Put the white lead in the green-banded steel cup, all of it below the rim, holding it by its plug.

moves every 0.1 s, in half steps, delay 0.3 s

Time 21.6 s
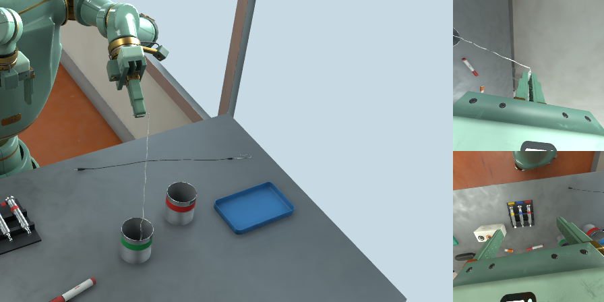C540 R417771590500600500576500565110e347729575 L492740557531549418514413453005e486754661

L496598502520500508500
L499596503521500507500
L499596503521500507500
L497594504520500508500
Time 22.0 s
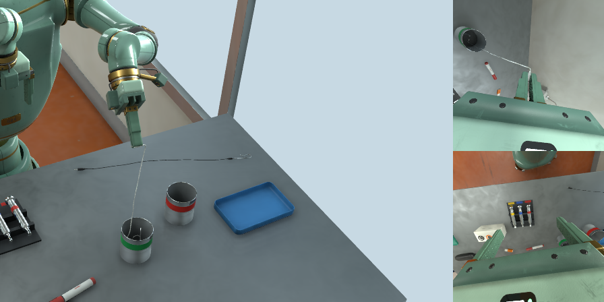C540 R417771590500600500576500565110e347729575 L492762557528563427519422440005e487762660

L497596504520500508500
L499598503521500507500
L499594503521500507500
L496584502519500506500
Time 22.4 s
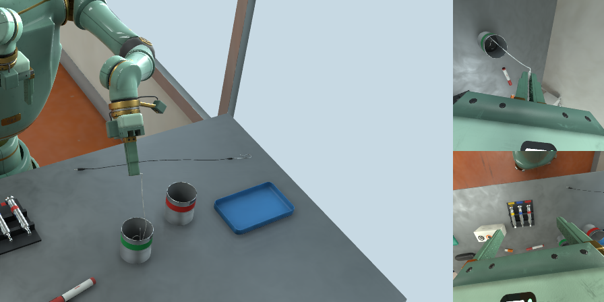C540 R417771590500600500576500565110e347729575 L492783558523575438524433429005e485770659

L497572504516500505500
L499550503511500504500
L499530503506500504500
L499514503
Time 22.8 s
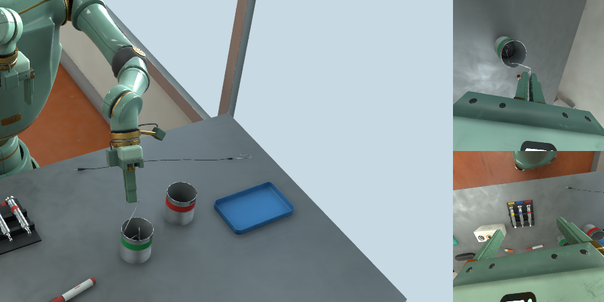C540 R417771589500600500576500565110e347729575 L492803558519584450527446420005e481776656

hold
hold
hold
L500498500
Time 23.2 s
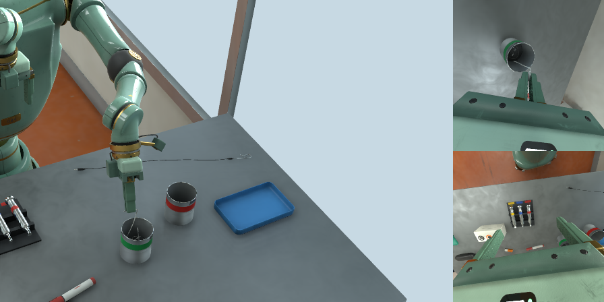C540 R417771590500600500576500565110e347729575 L492809558517587453528450418005e479777654

hold
hold
hold
hold
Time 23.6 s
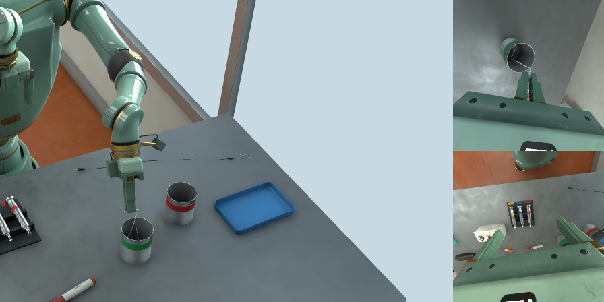C540 R417771590500600500576500565110e347729575 L492809558517587453528450418005e479777654

hold
hold
hold
hold
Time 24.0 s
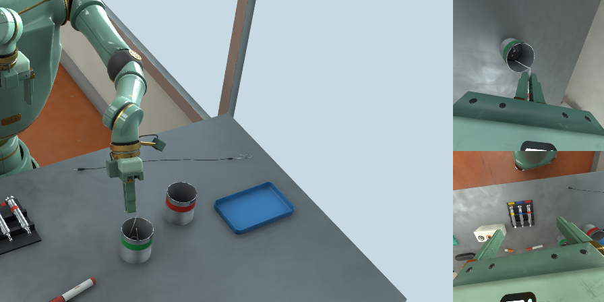C540 R417771590500600500576500565110e347729575 L492809558517587453528450418005e479777654

L507510501
L516526501
L520544499499500498500
L520556495497500499500
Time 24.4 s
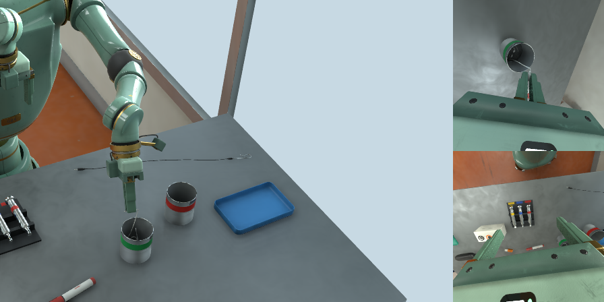C540 R417771590500600500576500565110e347729575 L492809558517587453528450418005e479777654

L515560490
L512554488
L506546490
L504534494
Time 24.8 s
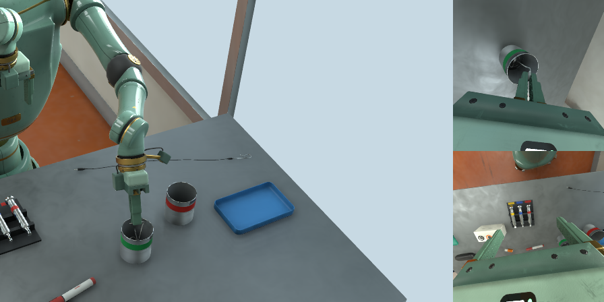C540 R417771590500600500576500565110e347729575 L497820557518586453528450418005e478781655

L502522495497500499500
L501512497
L499506498
hold
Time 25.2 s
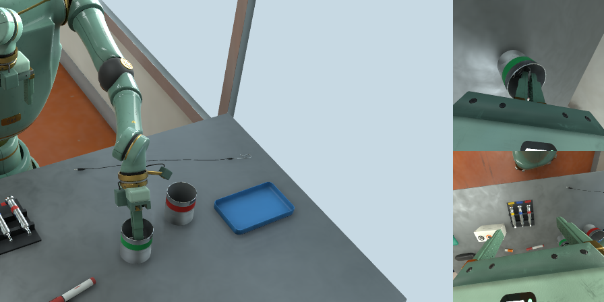C540 R417771590500600500576500565110e347729575 L498829555518586452528449418005e473783652

hold
hold
L501498502500500500510
L500498500500500500509
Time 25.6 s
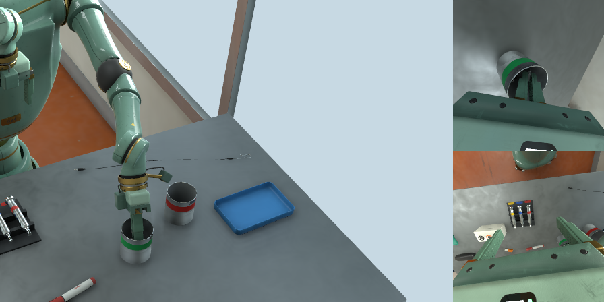C540 R417771590500600500576500565110e347729575 L499830554518586452527448419005e472783652

L498496501
L496488506
L496476515e537510522
L490456525e553506530
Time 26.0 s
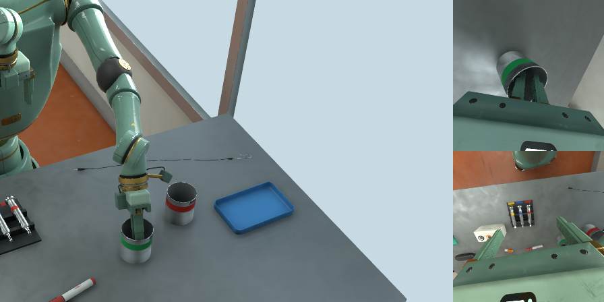C540 R417771590500600500576500565110e347729575 L499830554518586452527449419014e472783652

L486438536
L484424544
L483420546
L485424541
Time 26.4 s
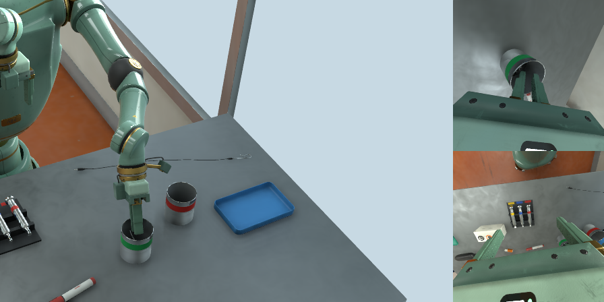C540 R417771589500600500576500565110e347729575 L497823558518586451527448419014e479784656

L488434535502500499500
L490454525
L493470517
L497484508
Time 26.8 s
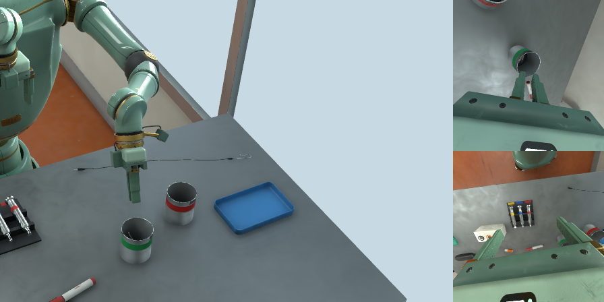C540 R417771590500600500576500565110e347729575 L494807567518585451527448419014e489782663

L499494503
hold
hold
hold
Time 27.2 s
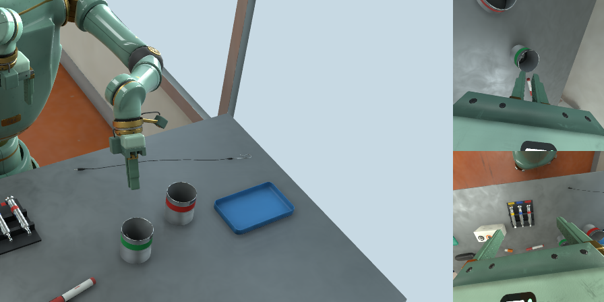C540 R417771590500600500576500565110e347729575 L493802570519586452527448419014e491780665

hold
hold
hold
hold
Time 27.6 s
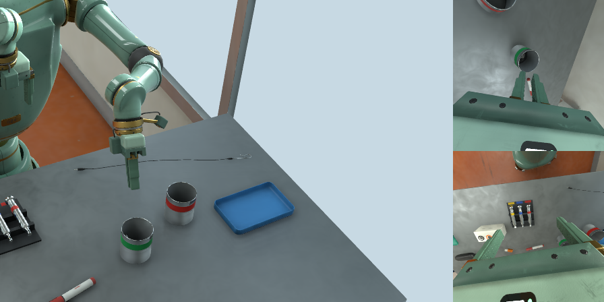C540 R417771590500600500576500565110e347729575 L493802570518586452527449419014e491780664

hold
hold
hold
hold
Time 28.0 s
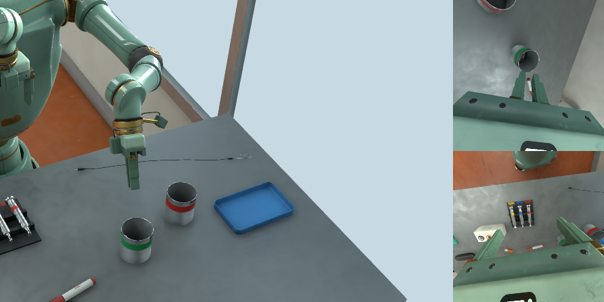C540 R417771590500600500576500565110e347729575 L493802570518586452527449419014e491780664

hold
hold
hold
hold
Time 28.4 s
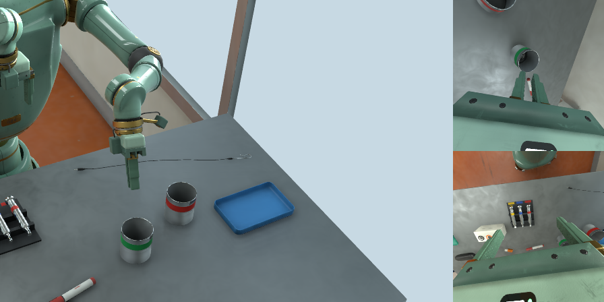C540 R417771590500600500576500565110e347729575 L492802570518586452527449419014e491780664

hold
hold
hold
hold
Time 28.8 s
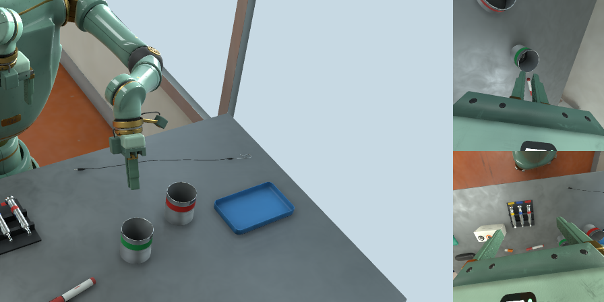C540 R417771590500600500576500565110e347729575 L492802570518586452527449419014e491780664

hold
hold
hold
hold
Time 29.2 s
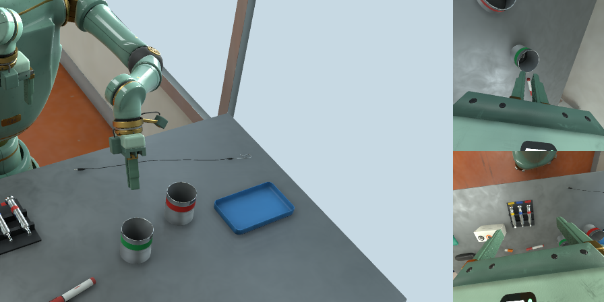C540 R417771590500600500576500565110e347729575 L493802570518586452527449419014e491780664

hold
hold
hold
hold
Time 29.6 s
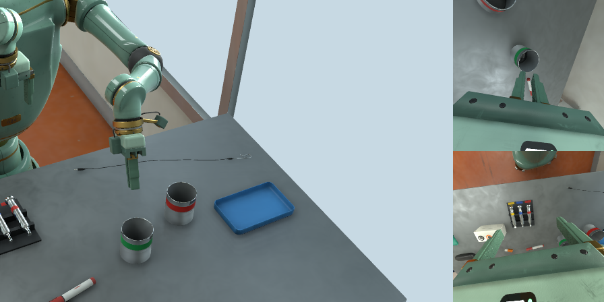C540 R417771590500600500576500565110e347729575 L493802570518586452527449419014e491780664

hold
hold
hold
hold
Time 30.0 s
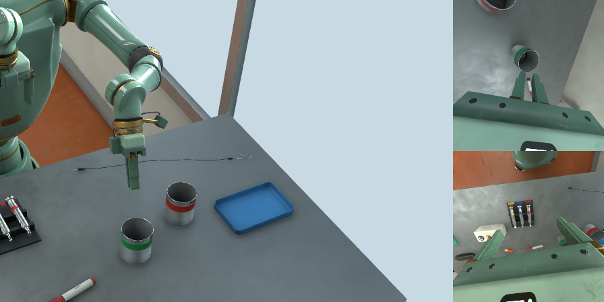C540 R417771590500600500576500565110e347729575 L493802570518586452527449419014e491780664

hold
hold
hold
hold
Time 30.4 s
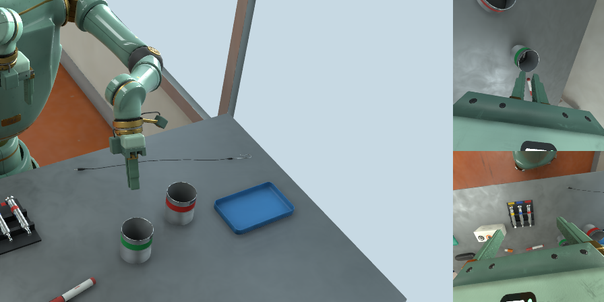C540 R417771590500600500576500565110e347729575 L493802570518586452527449419014e491780664

hold
hold
hold
hold
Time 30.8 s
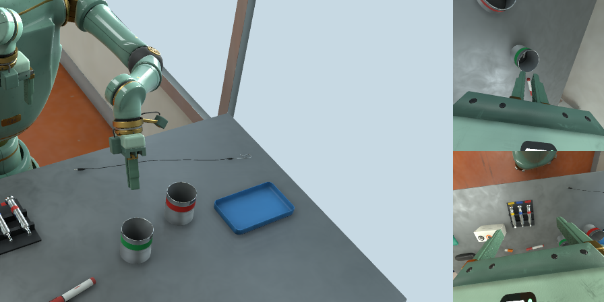C540 R417771590500600500576500565110e347729575 L493802570518586452527449419014e491780664

hold
hold
hold
hold
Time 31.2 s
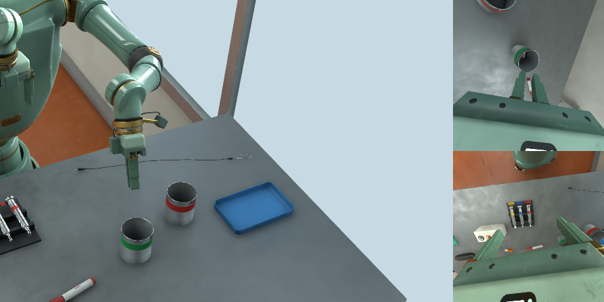C540 R417771590500600500576500565110e347729575 L493802570518586452527449419014e491780664

done
